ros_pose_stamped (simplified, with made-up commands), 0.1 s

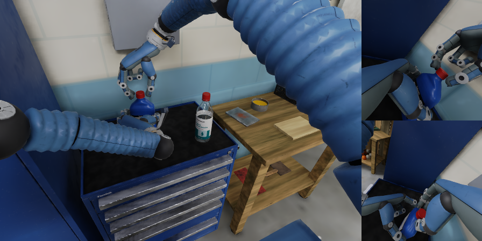R 858 -161 1190, 0 0 -100, 31 95 0, 48, tips 26 38 198, 42 112 200, 12 112 200, -18 65 106. L 858 -161 1067, 84 -45 -30, -47 -88 0, 108, tips 26 -8 198, 41 -142 200, 11 -141 200, -19 -69 90. Camera 106 -38 1563, 75 -32 -58, -39 -92 0
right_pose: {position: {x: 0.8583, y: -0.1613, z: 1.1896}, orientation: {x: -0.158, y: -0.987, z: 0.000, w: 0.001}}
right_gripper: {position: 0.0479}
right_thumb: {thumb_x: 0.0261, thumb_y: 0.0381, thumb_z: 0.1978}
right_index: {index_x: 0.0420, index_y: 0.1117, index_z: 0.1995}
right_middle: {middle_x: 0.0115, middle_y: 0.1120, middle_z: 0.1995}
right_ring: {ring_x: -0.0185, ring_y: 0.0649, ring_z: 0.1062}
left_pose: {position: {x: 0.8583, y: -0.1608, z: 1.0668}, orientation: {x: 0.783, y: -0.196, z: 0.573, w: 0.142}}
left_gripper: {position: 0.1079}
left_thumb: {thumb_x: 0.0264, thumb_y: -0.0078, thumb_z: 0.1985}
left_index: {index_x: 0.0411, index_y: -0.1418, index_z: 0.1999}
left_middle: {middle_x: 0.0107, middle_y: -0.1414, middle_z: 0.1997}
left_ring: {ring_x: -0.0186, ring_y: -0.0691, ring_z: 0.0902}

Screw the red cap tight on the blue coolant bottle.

right_pose: {position: {x: 0.8590, y: -0.1615, z: 1.1887}, orientation: {x: -0.158, y: -0.987, z: 0.000, w: 0.001}}
right_gripper: {position: 0.0445}
right_thumb: {thumb_x: 0.0261, thumb_y: 0.0415, thumb_z: 0.1979}
right_index: {index_x: 0.0420, index_y: 0.1082, index_z: 0.1995}
right_middle: {middle_x: 0.0115, middle_y: 0.1079, middle_z: 0.1995}
right_ring: {ring_x: -0.0185, ring_y: 0.0649, ring_z: 0.1060}
left_pose: {position: {x: 0.8585, y: -0.1606, z: 1.0676}, orientation: {x: 0.783, y: -0.195, z: 0.573, w: 0.141}}
left_gripper: {position: 0.0931}
left_thumb: {thumb_x: 0.0284, thumb_y: -0.0298, thumb_z: 0.1985}
left_index: {index_x: 0.0406, index_y: -0.1324, index_z: 0.2001}
left_middle: {middle_x: 0.0108, middle_y: -0.1291, middle_z: 0.1986}
left_ring: {ring_x: -0.0185, ring_y: -0.0687, ring_z: 0.0902}
